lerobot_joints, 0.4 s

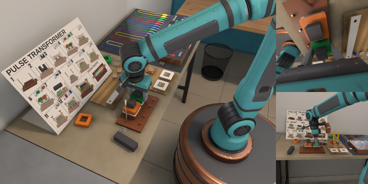R joints -2 -7 122 -9 70 125, 528 -16 54, -9 -15 -98, 87 -49 0, 55. Camera 575 638 726, -5 -71 -70, -100 8 0
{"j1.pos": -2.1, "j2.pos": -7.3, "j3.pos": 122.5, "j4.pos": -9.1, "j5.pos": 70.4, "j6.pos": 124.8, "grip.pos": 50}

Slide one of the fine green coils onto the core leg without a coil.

{"j1.pos": -2.1, "j2.pos": -7.4, "j3.pos": 122.4, "j4.pos": -9.1, "j5.pos": 70.6, "j6.pos": 124.8, "grip.pos": 63}
